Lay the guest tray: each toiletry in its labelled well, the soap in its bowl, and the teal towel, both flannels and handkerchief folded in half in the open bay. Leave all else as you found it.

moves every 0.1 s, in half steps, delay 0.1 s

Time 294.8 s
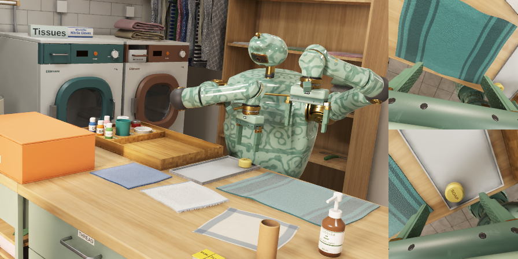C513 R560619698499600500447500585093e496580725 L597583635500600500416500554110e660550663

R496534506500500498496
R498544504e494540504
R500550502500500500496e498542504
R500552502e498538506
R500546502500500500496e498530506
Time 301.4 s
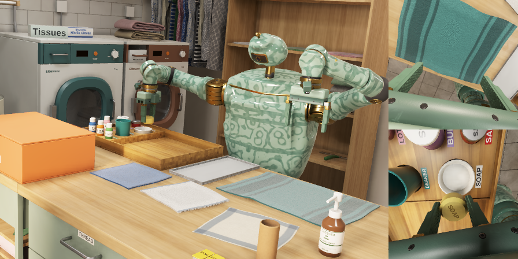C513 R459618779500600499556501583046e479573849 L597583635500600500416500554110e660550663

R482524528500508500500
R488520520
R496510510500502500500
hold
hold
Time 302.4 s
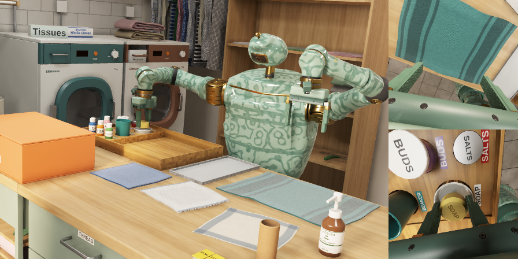C513 R455625786500600500562500579046e483574853 L597583635500600500416500554110e660550663

R500514500
R500508500
R500506500
hold
hold
R500504502500500500508
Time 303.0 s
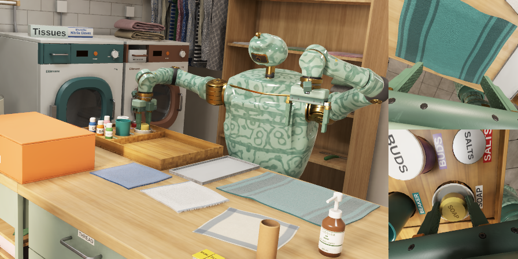C513 R455628786500600500562500579046e483574853 L597583635500600500416500554110e660550663

hold
hold
hold
hold
hold
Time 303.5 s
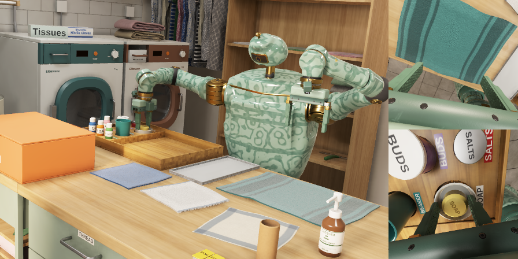C513 R455628785499600499561501579053e483574853 L598583635500600500416500554110e660550663

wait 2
R502484502 L502500502500500500460
R502460502 L504504504500502500460
R502436500e494494494 L508506506500502500460
R502426498e492494494 L510508506500502500473
R502436496500498500500e490492490 L510510508500502500500
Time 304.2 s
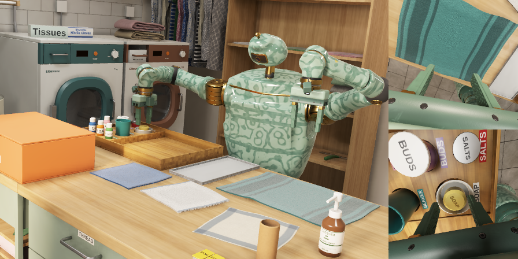C513 R455620786500600500562501579054e483573852 L598584636500600500416500555068e661550663

R504454494500494500500 L510510508500504500500
R508470486500486500500 L508510506
R510480474502480500500 L508510506502502500500
R514484458502476498500 L510510506502502500500
R518486444500476498500 L510510508500504500500
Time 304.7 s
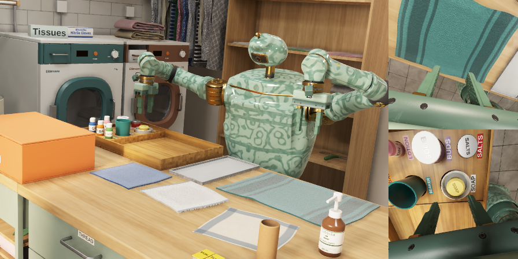C513 R456609782499600500554500584054e480571849 L600586637500600500418500557050e664552664

R523486430500476500500 L510510508
R527488422500476500500 L510508506500502500500
R531490412500476500500 L508508506
R531490406500476498500 L508510506500504500500
R533492400500476498500e449532380 L510510506
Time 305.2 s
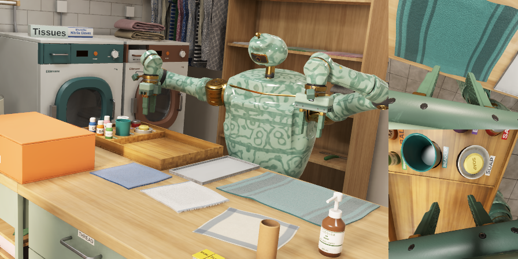C513 R462606763500600501535500594054e465577831 L603589639500600500419500559050e667554664

R535492396500476500500e463506382 L510510506
R537490398500476500500e475488390 L510510508502502500500
R537494398500476500500e485480394 L510510508502504500500
R535496402498476500500e493476406 L510508506
R535496408498476500500e501470412 L510508508500502500500
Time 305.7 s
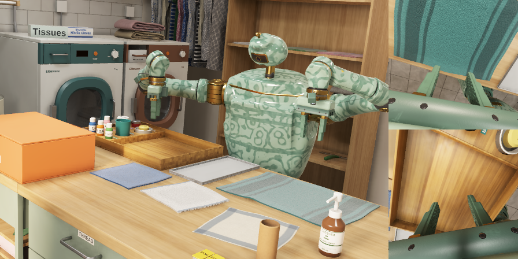C513 R471604736501600502513498599054e456579800 L605592640500600500421500561050e670556665

R535498416498474500500e507470418 L510510508500504498500
R533498420498474500500e511474424 L508508508
R533500426498472498500 L510510508500502500500
R531500428498470498500 L510510506500502502500
R531500428498470500500 L510508506500504500500
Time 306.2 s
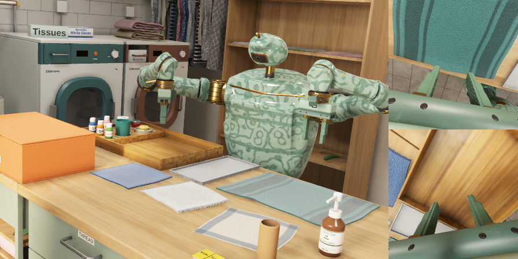C513 R480604714500600502489499599054e458572778 L607594642500600500422500563050e672558665

R533500430498470500500 L510508508
R533500432498470500500 L508508508500502500500
R533500432498470500500 L508510508500502500500
R535500432498470498500 L510510506500504500500
R535500432498472498500 L510510506
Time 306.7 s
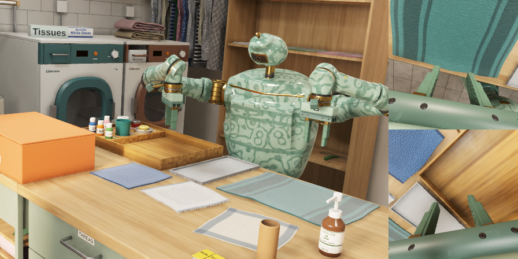C513 R489604695500600501462499593054e464569760 L610597644500600500424500565050e675560666

R535498432498470500500 L510508508500502500500
R535498438498472500500 L508508508500502500500
R528500450498476500500e534500454 L508506506
R518500464498484500500 L506504504500502500500
R510500480498490500500 L502502504
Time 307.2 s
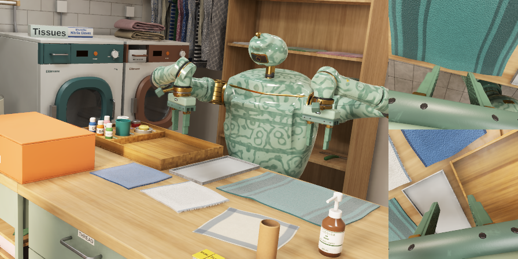C513 R497604679501600501440500580054e474566745 L612600645500600500425500566050e678562667

hold
hold
hold
hold
hold
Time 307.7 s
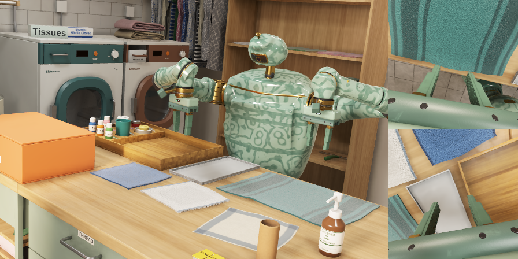C513 R499604676501600501437500577054e476566743 L612600646500600500426500567050e678563667

L498498502 B500501500
L496498504 B501502501
L496500506 B501503501
L494500506 B501504501
L492500508500502500500 B501504501
L490498508 B501505501
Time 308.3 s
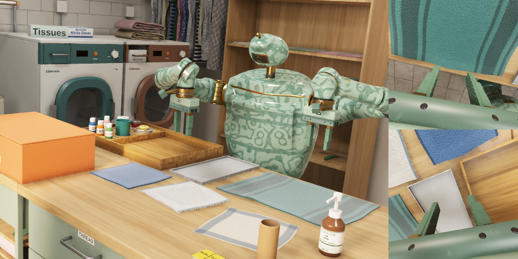C513 R500604675501600501436500577054e477566742 L612600646500600500426500567050e679562666

L488498508 B501506502
L488500510 B501507502
L486500512 B502507502
L484498514 B502508502
L482498514500502500500 B502509503
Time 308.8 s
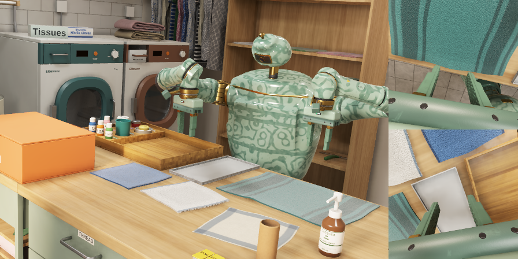C513 R503604672501600500436500577054e480566739 L612600646500600500426500567050e679561663

L482500514 B502510503
L482500516 B503510503
L480500516 B503511503
L476498518500502500500 B503512503
L476498518 B503512503
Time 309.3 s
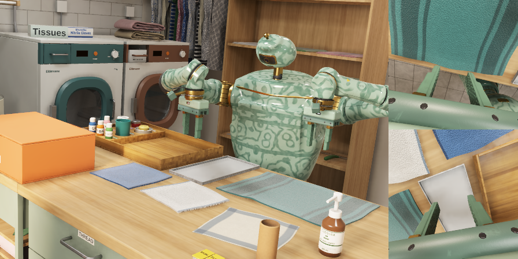C513 R508604668501600500435500576054e484566734 L612600646501600500426500567050e681560659

L476498520 B503513504
L474500520 B503513504
L474500520500502502500 B503514504
L472500522 B503514504
L472500522500502500500 B503515504
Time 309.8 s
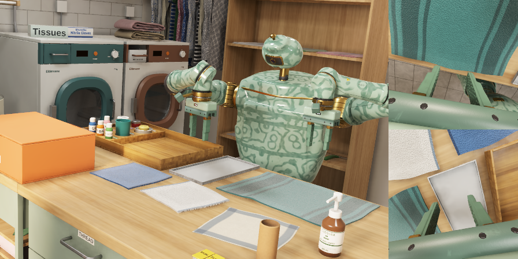C513 R514604662501600501434500575054e490566727 L612600646500600500426500567050e682557653

L470498522 B504515504
L470498524502502500500e472498490 B504516505
L468500524 B504516505
L470500524500502500500 B504516505
L468498524 B504516505
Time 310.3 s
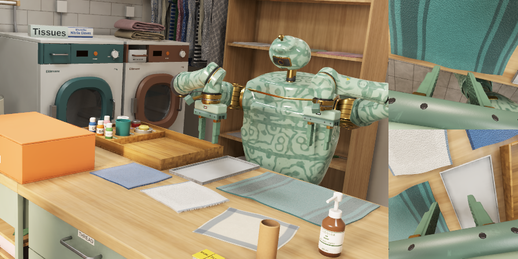C513 R522604654501600501433500574054e497566720 L612600646501600501425500567050e683556646

L466498526500502502500 B504517505
L466500526500502502500 B504517504
L468500524500502500500 B504517504
L466498526500502500500 B504518505
L466498526500502500500 B504518505
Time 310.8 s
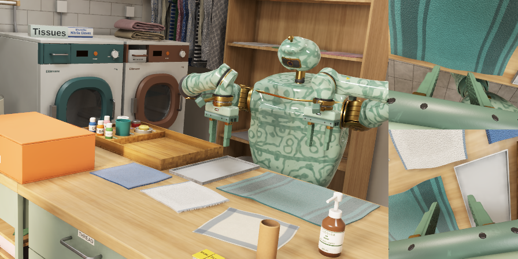C513 R532604646501600501432500573054e506566710 L612600646501600500425500567050e683552639

R502498500 L468500526 B504517505
L466500526500502500500 B504517505
L464498526 B504518505
L466498526500502502500 B504518505
L468500526500504502500 B504518505
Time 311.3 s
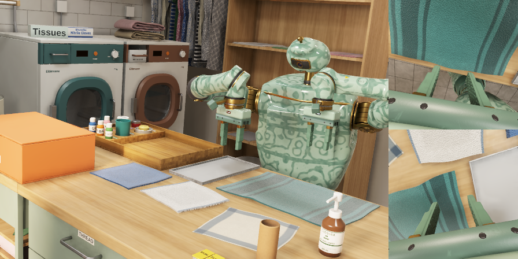C513 R540604639501600501430500572054e513566703 L612600646501600500425500566050e682550635

L466500526 B504517505
L466500526 B504517505
L466498526500502500500 B504517505
L468498524 B504517505
L470500524e464500502 B504516505
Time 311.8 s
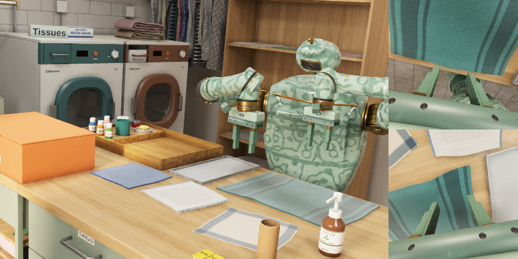C513 R550604631501600501429500570054e521566695 L612600646501600500426500567050e682548630

L468500524500502500500 B504516505
L468500524 B504516505
L470498524 B504516504
L472498522500502502500 B503515504
L472498522 B503515504
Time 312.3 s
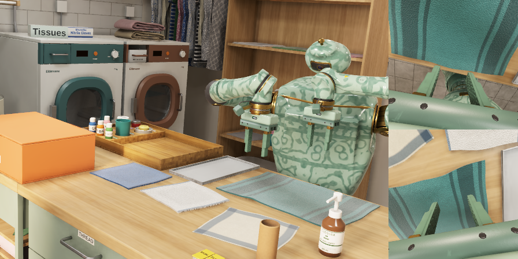C513 R559604624501600501428500569054e529566688 L612600646501600500425500566050e681546627

L472500522500502500500 B503514504
L474500520 B503513504
L474500518500502500500 B503513504
L476498518 B503513504
L478500518 B503512503
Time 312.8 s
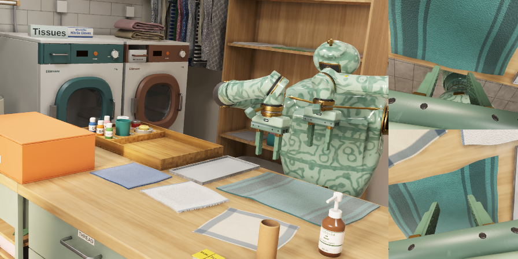C513 R567604619501600501427500568054e536566682 L612600646501600501425500567050e681545625

L480500518 B503511503
L478500518500502500500 B503511503
L480498516 B502510503
L484498512 B502509503
L484498514 B502509503
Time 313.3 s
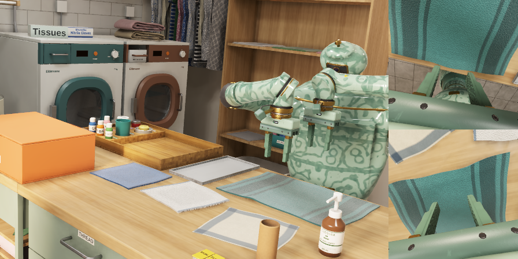C513 R573604614501600501426500567054e541566677 L613600646501600501425500567050e680545624

L484500512 B502508502
L486500510500502502500 B502507502
L488500510 B502506502
L488500510e486506502 B501506502
L490500508e486506502 B501505501
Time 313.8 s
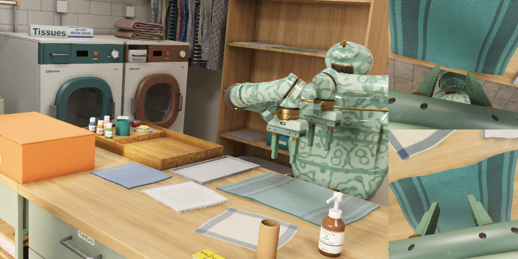C513 R578604611501600501425500567054e545566673 L613600646500600501425500567050e681544623

L494498508 B501504501
L494498506 B501503501
B500503501
L498498504
hold
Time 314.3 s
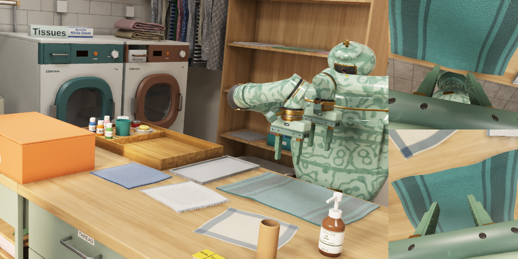C513 R580604609501600501425500566054e547566672 L613600645500600501425500566050e681545623

hold
hold
L500500500
hold
hold
R500504502500500500497 L500504502
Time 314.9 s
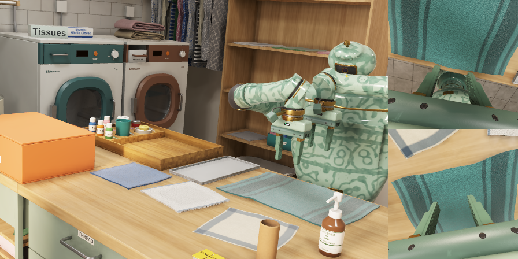C513 R580604609501600501425500566054e547566672 L613600646500600501425500566050e681545623

R500526502 L502528504
R498550502 L502556504
R496574500500502502500 L502580506500502500500
R496584500 L502592506
R498582502498502502500 L504588506498502500500
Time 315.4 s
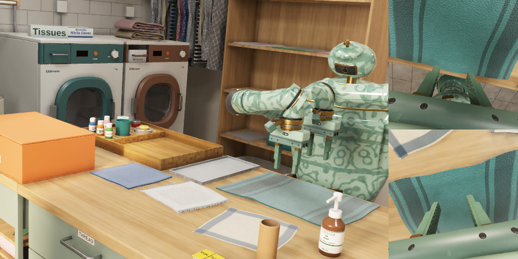C513 R580614610500600501425500567051e546572672 L613611646500600501425500567050e679551620

R500572502 L502580502e490558484
R500562502 L502568502e492550488
R500554500 L500560500e496544490
R502540500 L500544500
R502524502e502524500 L500528502
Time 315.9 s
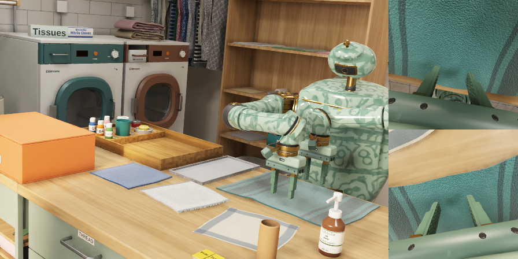C513 R579632610500600500426500567051e544584673 L613631647500600500426501567050e677564617

R500512502 L502512502
hold
hold
hold
hold
R500502500 L500504500
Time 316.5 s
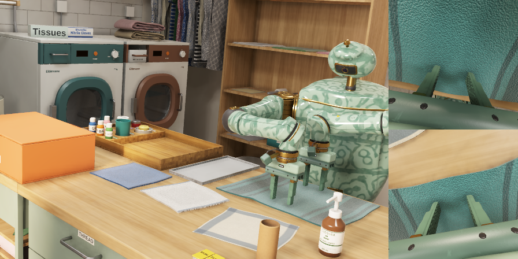C513 R579636610500600500426500567051e544587673 L613635647500600500426500567050e677567616

R502506500 L500508500
R502508500 L500510502502502502500
R500508502 L500510502
R500508502 L500510502
R500508500500500498497 L500512502
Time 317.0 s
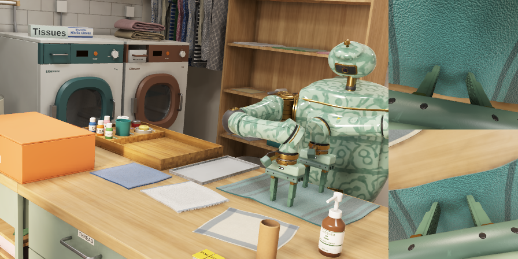C513 R580638610500600500426500567051e544588673 L613637647499600500426499568050e677569616

R500508500
R500508500502500500500 L500512500
hold
hold
hold
R500508502500500500503
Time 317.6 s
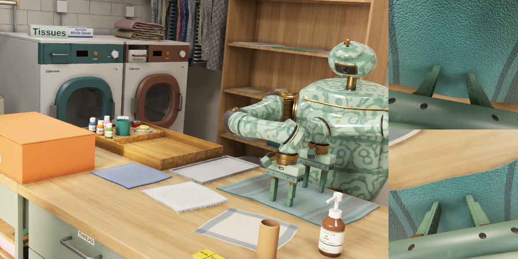C513 R580638610500600500426500567048e544588673 L613637647499600500426500568050e677569616

hold
hold
R500508500502500498497
L500512502500500500497
R500508500502500500497 L500512502500500500508
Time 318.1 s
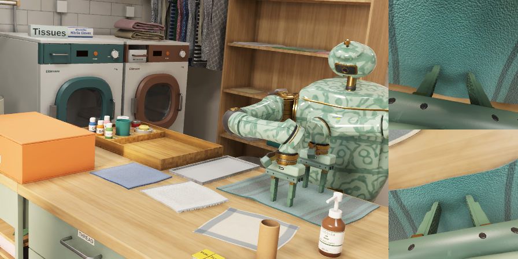C513 R580638610500600500426500567048e544588673 L613637647499600500426500568048e677569616

L500512500500500500497
R500508500500500500497
hold
R498508502500500500497 L500512500502500500497
hold
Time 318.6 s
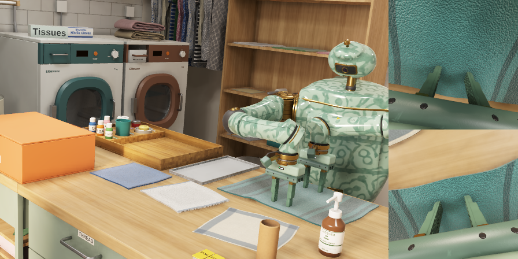C513 R580638610500600500426500567040e544588673 L613637647499600500426500568043e677569616

R500508500502500500497 L502512500500500500497
hold
R500508500500500500497 L500512500500500498497
hold
R498508500502500498497 L500512500502500500497
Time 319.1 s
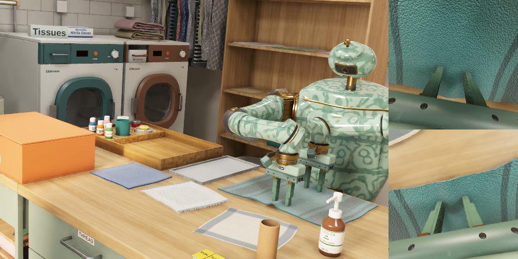C513 R580638610500600500426500567035e544588673 L613637647500600500426500568038e676569616

hold
R500510500500500500497 L502512500500500500497
hold
R500508500500500500497
hold
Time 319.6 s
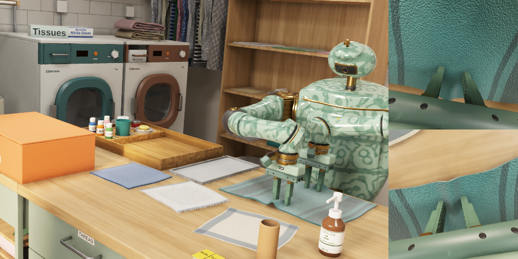C513 R580638610500600500426500567028e544588673 L613637647499600500426500568034e677569616

R500510500502500500497
hold
R500510500500500498497
hold
R498510500500500500497
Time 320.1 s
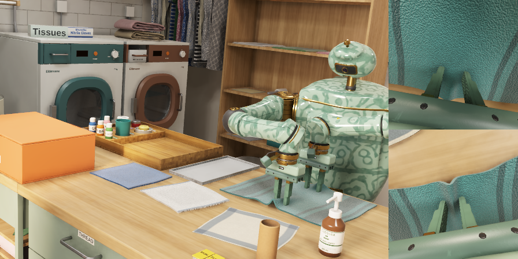C513 R580638610500600500426500568023e544588673 L613637647499600500426500568034e677569616

hold
R498510498500500500497
hold
R498510498502500500497
hold
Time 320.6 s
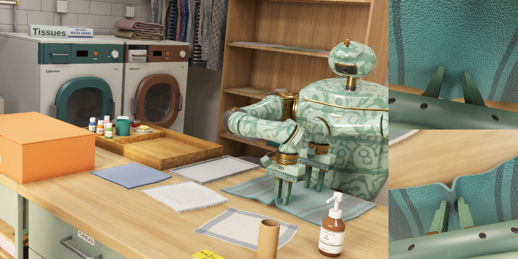C513 R580638610500600500426500568016e544588673 L613637647499600500426500568034e677569616

R500510498500500500497
hold
R498510500500500500497
hold
R498510500500500500497
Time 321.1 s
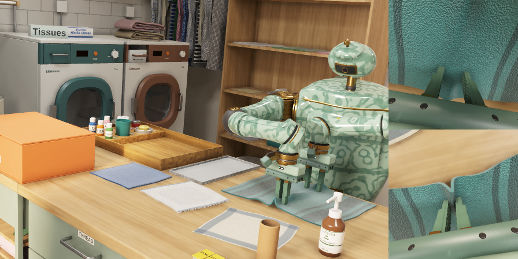C513 R580638610500600500426500568011e544588673 L613637647499600500426500568034e677569616

hold
hold
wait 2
R498510498500500500497 L502512500502500498495
hold
L502512500500500500495
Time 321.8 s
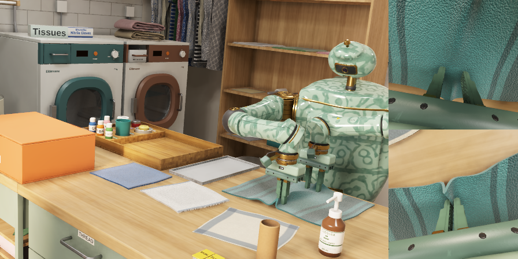C513 R580638610500600500426500568005e544588673 L613637647500600500426500568031e677569616

L502512500500500500500
L502512500502500498495
R498510498500500500505 L502512500502500498500
L502512500500500498495
hold
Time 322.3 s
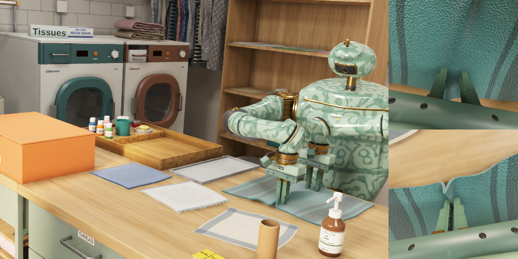C513 R580638610501600500426500568005e544588673 L613637647499600500426499568021e677569616

L502512498500500500495
hold
L502512498502500498495
hold
hold
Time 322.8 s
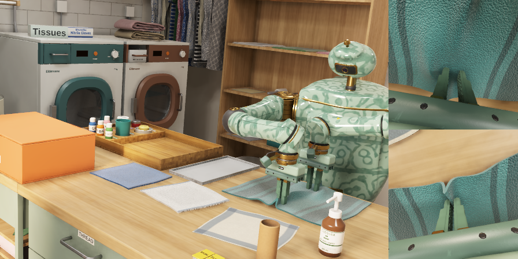C513 R580638610501600500426500568005e544588673 L613637647499600501427499568017e677569616

hold
L504512498500498498491
L504512498500498498491
L502512500500500498494
L502512500500500498494
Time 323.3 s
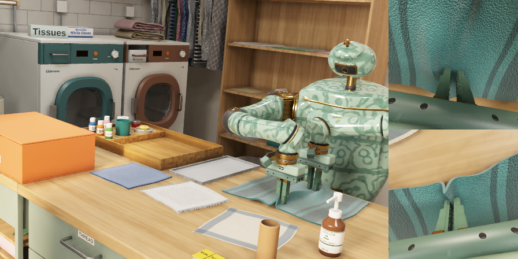C513 R580638610501600500426500568005e544588673 L613637647499600500426499568008e677569616

hold
hold
R498498498500500500492 L504500500500500498497
R498484498 L504488500
R498468498 L504472500
R500456500498498502500 L504458502
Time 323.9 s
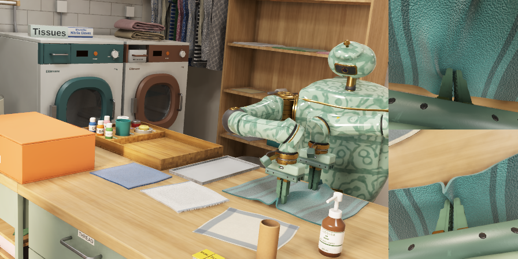C513 R580636610501600501426500568004e544587673 L613636647500600500426500568005e677568616

R498450500 L504452502500498498497
R498452498 L502454502
R498462498 L502462502
R500470498 L502472502
R498484500 L502484502
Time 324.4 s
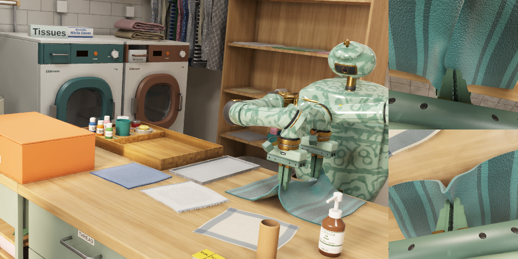C513 R579625610500600501426500567004e545579672 L613625647500600499426500567004e678559618

R498492500 L502494502
hold
hold
hold
Le500512496
Le498536490
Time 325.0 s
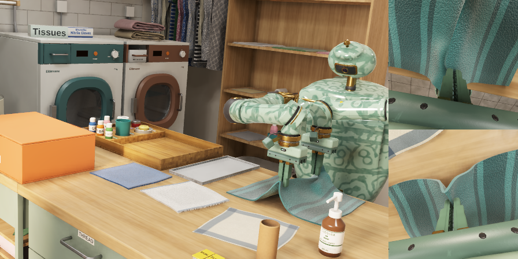C513 R579623610500600501426500567004e545578672 L613623647500600499426500567004e678558618

L502500504e494564486
Le494576486
Le494578490
L500500504e490576496
R498492498 L500494504e488560502
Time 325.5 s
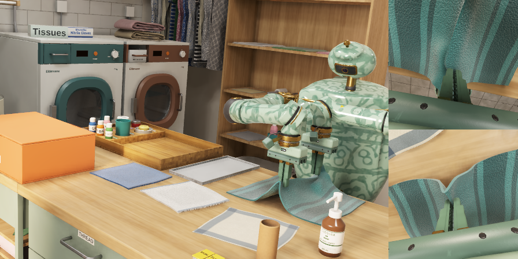C513 R580623610500600501426500567004e545578672 L614623647500600500426500567004e677573615

R498478500 L500480502e494520502
R500462500 L502464502
R500448502 L502452506
R498442502 L500444506
R496440502e504468502 L498442506
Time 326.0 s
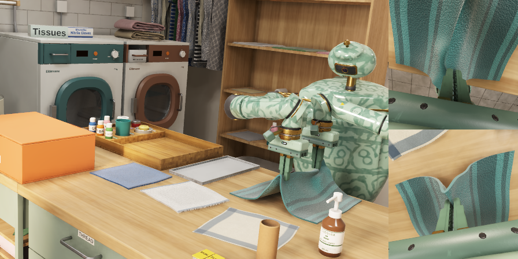C513 R580617610500600501426500567004e545574672 L613616647500600499426501567004e676575616

R496440502e504468504 L498442506
R496442502e504466506 L498444506
R496444504e506464504 L498446506502500500500
R496446504e506464506 L496448508
R494446506498500500500e504468506 L496450508502500498500
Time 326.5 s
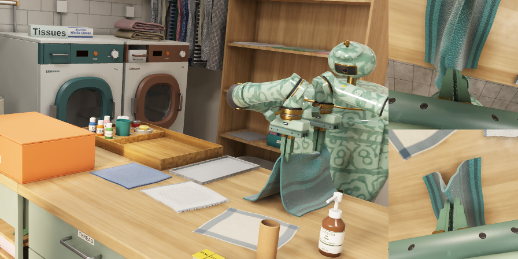C513 R579602611500600500426500567004e546565673 L612602647500600500426500567004e675563618

R494450506 L496452510
R492452508 L492454512
R488452512 L488456516
R482454518e494460522 L484456520e482472524
R474456524e490462528 L478458526
